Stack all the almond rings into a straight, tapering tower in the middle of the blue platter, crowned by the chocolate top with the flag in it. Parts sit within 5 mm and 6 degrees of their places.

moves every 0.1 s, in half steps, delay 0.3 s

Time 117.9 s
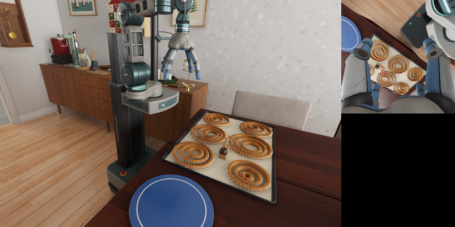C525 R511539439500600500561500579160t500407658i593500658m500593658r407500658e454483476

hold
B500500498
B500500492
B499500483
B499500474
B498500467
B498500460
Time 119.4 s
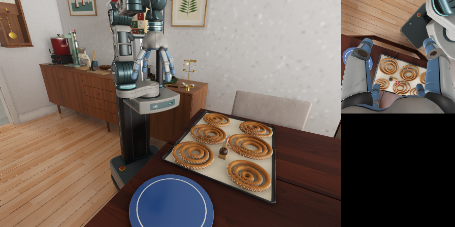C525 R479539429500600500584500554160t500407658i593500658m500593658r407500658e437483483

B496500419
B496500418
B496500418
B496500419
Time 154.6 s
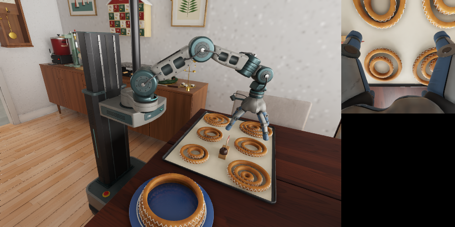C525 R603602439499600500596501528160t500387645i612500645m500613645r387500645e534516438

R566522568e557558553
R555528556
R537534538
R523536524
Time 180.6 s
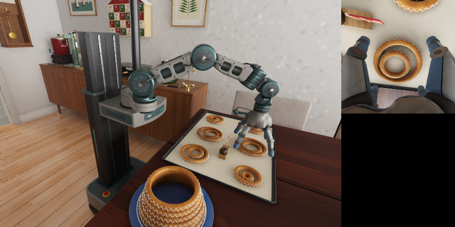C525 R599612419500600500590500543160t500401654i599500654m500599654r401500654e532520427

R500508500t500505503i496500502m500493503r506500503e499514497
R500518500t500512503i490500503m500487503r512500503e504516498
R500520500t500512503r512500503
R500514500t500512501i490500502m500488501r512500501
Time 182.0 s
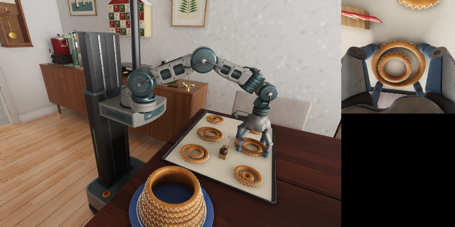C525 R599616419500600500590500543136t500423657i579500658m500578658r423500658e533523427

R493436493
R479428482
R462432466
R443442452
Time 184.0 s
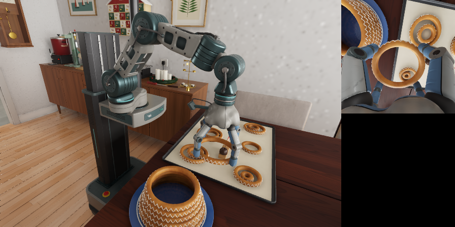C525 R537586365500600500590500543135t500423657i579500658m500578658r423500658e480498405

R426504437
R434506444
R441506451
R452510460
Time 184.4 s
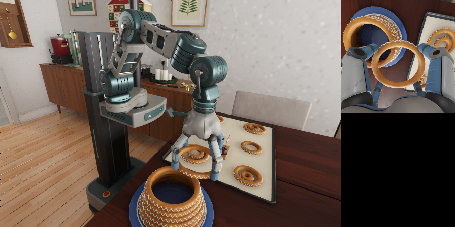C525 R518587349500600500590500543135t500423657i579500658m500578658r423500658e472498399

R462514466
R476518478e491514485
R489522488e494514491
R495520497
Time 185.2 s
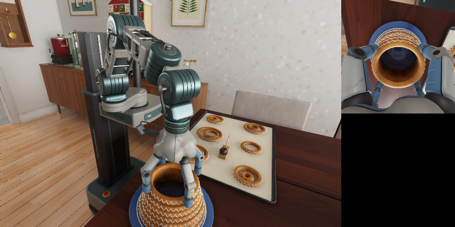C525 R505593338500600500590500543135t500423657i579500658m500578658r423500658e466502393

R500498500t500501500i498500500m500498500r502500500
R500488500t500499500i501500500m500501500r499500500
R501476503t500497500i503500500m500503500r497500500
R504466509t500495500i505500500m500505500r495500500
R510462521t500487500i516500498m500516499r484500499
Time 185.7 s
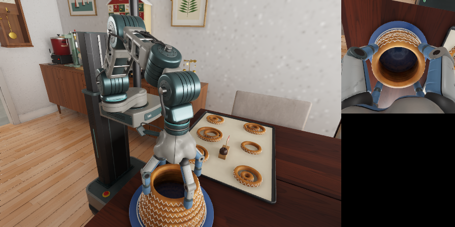C525 R505593338500600500590500543136t500423657i579500658m500578657r422500658e466502394

R522468544t500488500i513500499
R531476567t500490499
R541486585
R544494594
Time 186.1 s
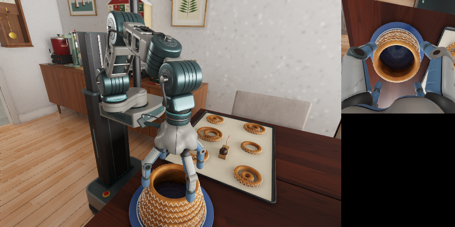C525 R507586342500600500590500543158t500412658i590500657m500589657r411500658e466498398

R547500598
R547502598
R548504599
R547506598e510494533
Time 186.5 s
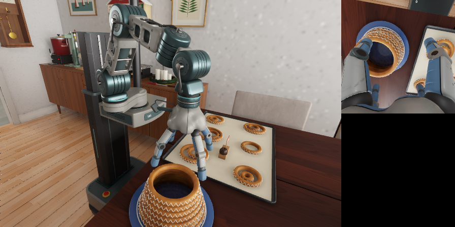C525 R516583360500600499590500543160t500406657i595500657m500595656r405500657e467492408

R547508598e514496530
R547508598e517496530
R549510598
R548510597
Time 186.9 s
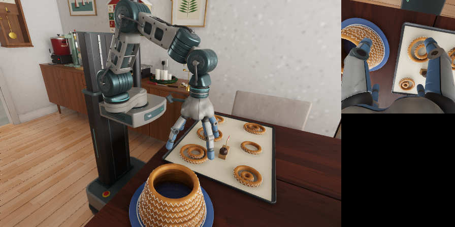C525 R526584381500600499590500543160t500406657i595500657m500595656r405500657e469490416

R545512597
R545512597
R547514598
R547518598
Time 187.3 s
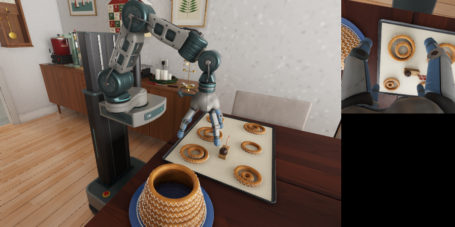C525 R536586402500600499590500543160t500406657i595500657m500595656r405500657e475489422

R546522596
R545526593
R541536588e549522531
R536546577
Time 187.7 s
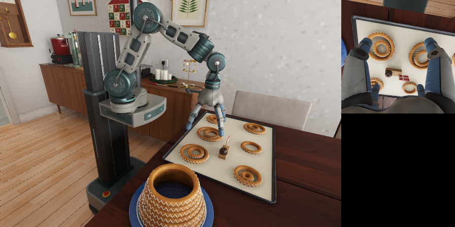C525 R546590424500600500590500543160t500406657i595500657m500595656r405500657e484490428

R525554554
R516560534
R506558516
R501548506
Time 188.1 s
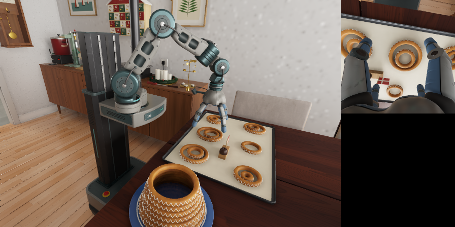C525 R554598441500600500590501543160t500406657i595500657m500595656r405500657e495495435

R500532500
R501518498
R501508498
hold
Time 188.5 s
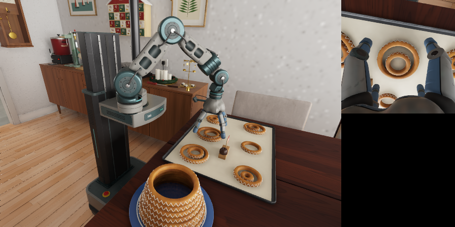C525 R556610444500600500590500543160t500406657i595500657m500595656r405500657e501499436

hold
hold
R500512500t500514501i489500501m500489501r512500501
R499522502
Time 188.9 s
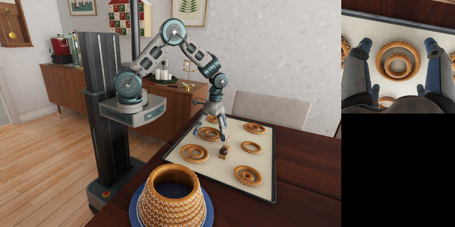C525 R556611444500600500590500543160t500406657i595500657m500595656r405500657e501500436

R500522500t500512500i487500500m500487500r512500500
R500516500t500511500i489500500m500488500r511500500
Rt500511500i489500500m500488500r511500500
Rt500511500i488500500m500488500r511500500
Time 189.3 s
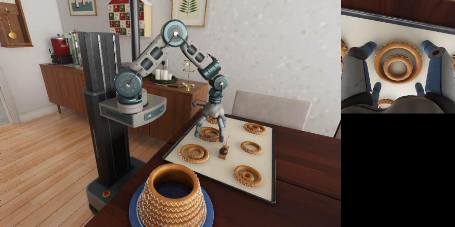C525 R556615444500600500590500543142t500421658i582500658m500582658r418500658e503501436

Rt500497500i489500500m500501500r511500500
Rt500501500i497500501m500496501r501500500
Rt500506500i493500501m500490501r506500501
Ri492500501r507500501
R500496500i491500501m500490501r508500501
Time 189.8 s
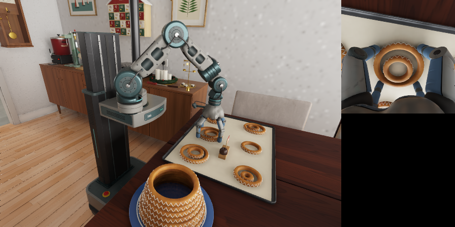C525 R556616444500600500590500543132t500426658i575500657m500577657r426500657e503502436

R500486500t500505501
R498476499
R495460492
R491448480
R480446457
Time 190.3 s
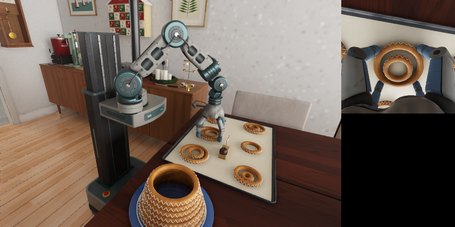C525 R556614444500600500590500543128t500428657i575500657m500575657r426500658e502500436

R469450433
R461456416e440482467
R456462408
R456466406
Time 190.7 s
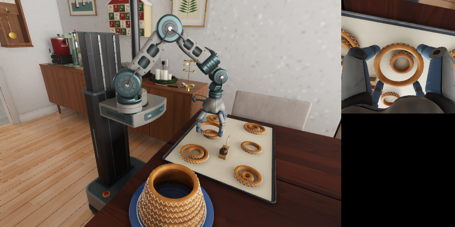C525 R553604438500600500590500543128t500428658i575500657m500575657r426500658e493495432

R456470406
R454474405
R452474403
R452476403
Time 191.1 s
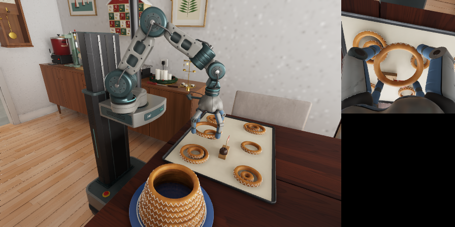C525 R544596418501600500590499543128t500428658i575500657m500575657r426500658e481492425

R454478404
R455480403
R453480402
R453482402
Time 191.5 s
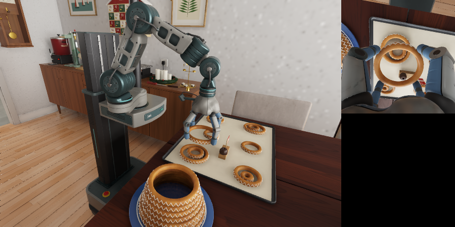C525 R533590397500600500590499543128t500428658i575500657m500575657r426500658e473490419

R455482403e481512467
R455484403e482516465
R452486403
R456490406
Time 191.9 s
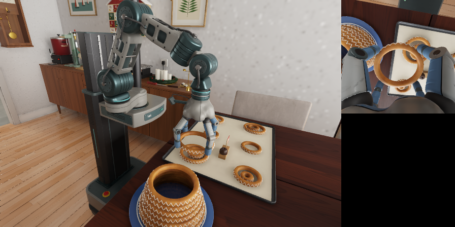C525 R523586376500600500590500543128t500428658i575500657m500575657r426500658e468491412

R458492409
R462496419
R465500428
R471506441
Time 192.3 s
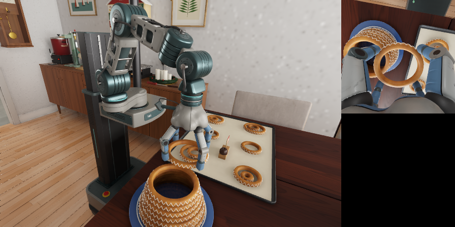C525 R514583356500600501590500543128t500428658i575500657m500575657r426500658e466495403

R478512453
R488522471
R496528488
R499522497
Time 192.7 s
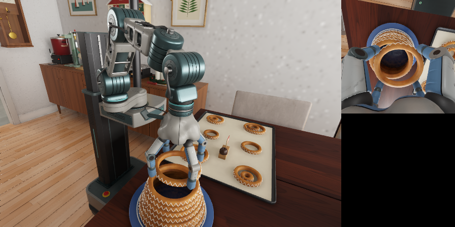C525 R506584341500600501590500543128t500428658i575500657m500575657r426500658e466498396

R500514500
hold
hold
hold
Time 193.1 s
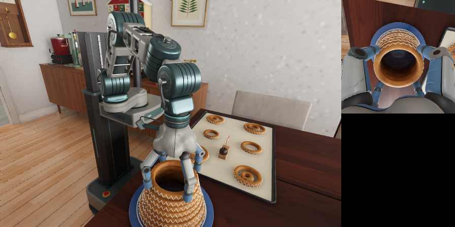C525 R505589338500600500590500543128t500428658i575500657m500575657r426500658e466500394

Rt500503500i494501501m500494501r506501501
R500496500t500501500i498500500m500498500r502500500
R500488500t500499500i501500500m500501500r499500500
R501478503t500497500i503500500m500503500r497500500
R504468512t500495500i505500500m500505500r495500500
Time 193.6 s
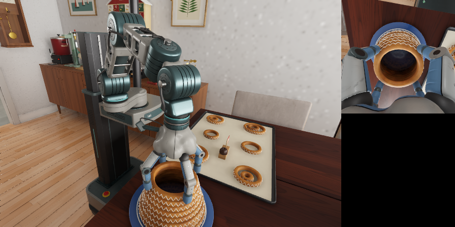C525 R505589338500600500590500543129t500427658i575500657m500576657r426500658e466500394

R510464525t500483500i515500500m500515500r484500500
R522472552i513500500m500512500r486500500e491482532
R530482576500502500500
R532490591500504500500
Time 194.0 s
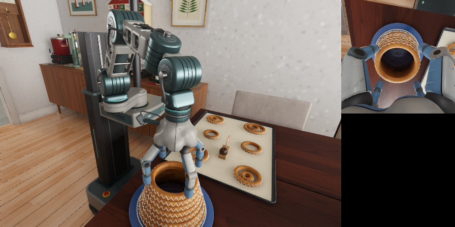C525 R506583341500600500590500543144t500419658i582500658m500583658r419500658e466497397

R538498597502506501500
R539506598
R539512598503504499500
R538518600501504498500
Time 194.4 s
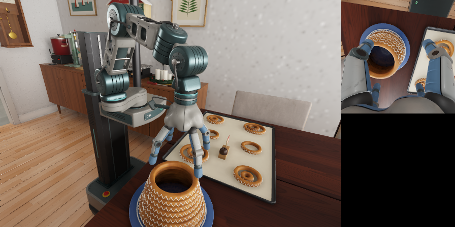C525 R513581359500600499592500540160t500409658i591500657m500590657r409500658e465492407

R539524598500504500500
R539532596502504501500
R536540592502504501500
R533552582501504498500e527510517
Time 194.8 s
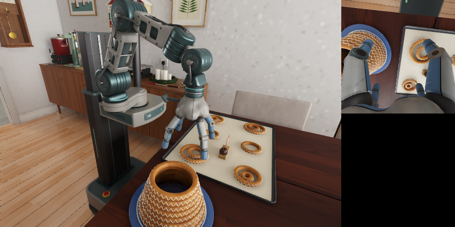C525 R522585380500600499593500537160t500409658i591500657m500591657r409500658e466489416

R526562571501504498500e530514512
R517568548e536520504
R511568528500502500500
R507560511
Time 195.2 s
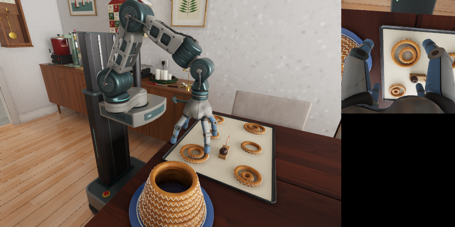C525 R529596398500600500594500534160t500409658i591500657m500591657r409500658e472490420

R502548504
R500532500
R500518500
R500508500
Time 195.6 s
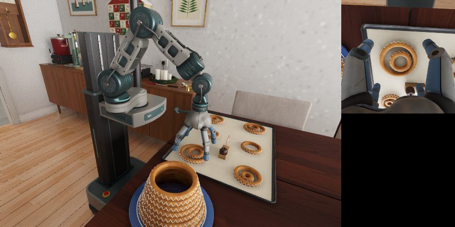C525 R530609402500600499594501533160t500409658i591500657m500591657r409500658e480495419

hold
hold
R500510500t500506500i494500500m500494500r506500500
R500522500t500512500i488500500m500487500r512500500
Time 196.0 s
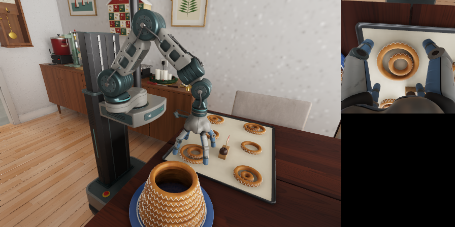C525 R530611402500600500594500533160t500409658i591500657m500591657r409500658e481496418

R500524500t500511500i488500500m500488500r511500500
R500518500t500511500i489500500m500488500r511500500
R500510500t500511500i489500500m500488500r511500500
Rt500511500i489500500m500488500r511500500
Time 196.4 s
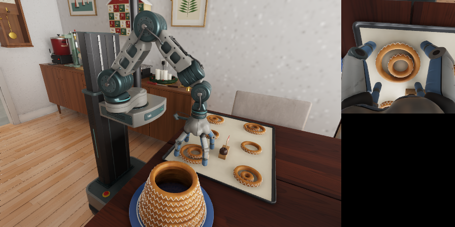C525 R530615402500600500594500533140t500420658i581500658m500580658r419500658e483497418

Rt500511500i489500500m500488500r511500500
Rt500499500i499500500m500499500r499500500
Rt500502500i495500500m500494500r503500500
R500498500t500505501i491500501m500491501r507500501
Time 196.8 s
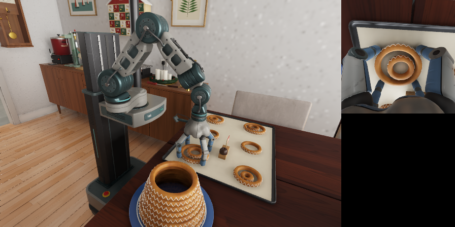C525 R530616402500600500594500533123t500429658i572500657m500571657r429500658e484498418

R500494500i492500501
R500486500t500505500i492500501
R500472500
R499448497
R496426491
R488414474
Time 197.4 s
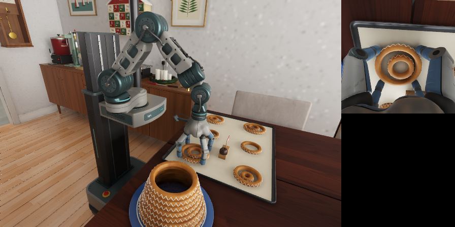C525 R530614402500600500594500533121t500430658i571500658m500570658r430500658e482496418

R482412453502500501500
R475422432
R468436416
R463450405
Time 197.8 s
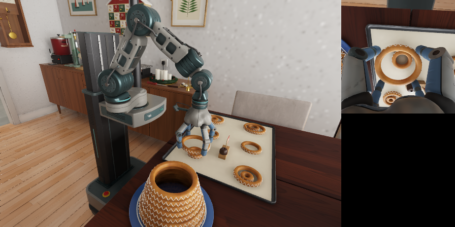C525 R529598398500600500594500533121t500430657i571500658m500570658r430500658e472490419

R462460400
R461468397e484512466
R461472397e489516462
R458480398e492518460
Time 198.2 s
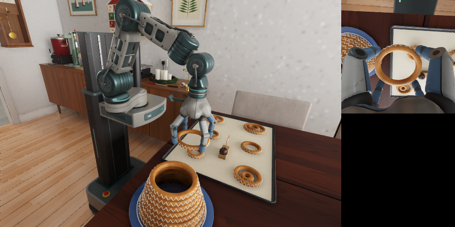C525 R522585380500600500594500534121t500430657i571500658m500570658r430500658e466489414

R462486400
R465492409
R470498420
R476508433
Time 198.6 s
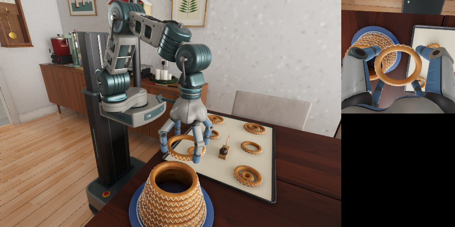C525 R513580358500600501594500534121t500430657i571500658m500570658r430500658e465493405

R479518447
R487526468
R495532485
R499526497
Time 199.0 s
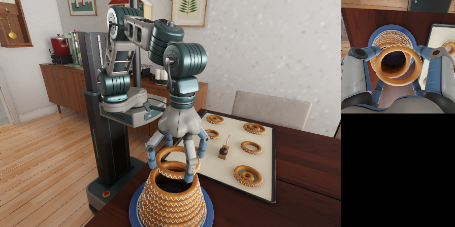C525 R507580342500600501594500534121t500430657i571500658m500570658r430500658e466498397

R500516500
R500506500
hold
hold
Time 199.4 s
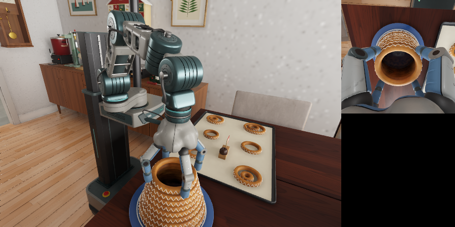C525 R505586338500600500594500533121t500430657i571500658m500570658r430500658e466499395

Rt500502500i496500500m500496500r503500500
R500498500t500500501i500500501m500499500r499500500
R500488500t500498500i502500500m500502500r498500500
R502478501t500496500i504500500m500504500r496500500
R510468511t500489500i510500500m500511500r490500500
R519464522t500486500i513500500m500514500r487500500
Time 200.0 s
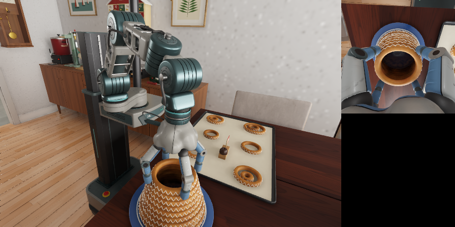C525 R505586338500600500594500533123t500429658i572500658m500571658r429500658e466499395

R538470541
R555480559
R568490572r497500500
R572498577e524494529
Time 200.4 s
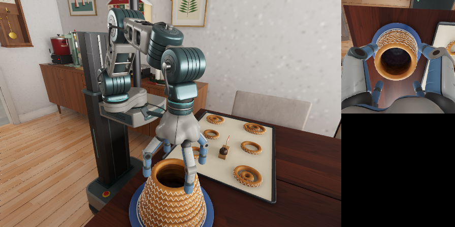C525 R508579342500600500594500533147t500416658i583500658m500582658r418500658e467496399

R576504579
R576506579
R577508580
R575510580
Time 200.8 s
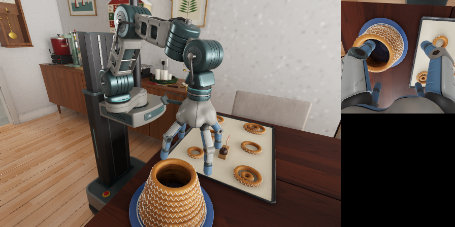C525 R523577357500600500594501533153t500414658i586500658m500586658r414500658e473494405

R573510579
R576512579
R576512579
R574512578e545514522
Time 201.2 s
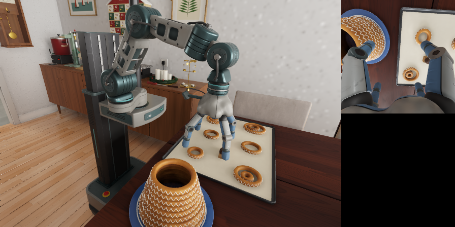C525 R539579374500600500594501533153t500414658i586500658m500586658r413500658e482494411

R574514578
R574516578
R576516579
R573516579
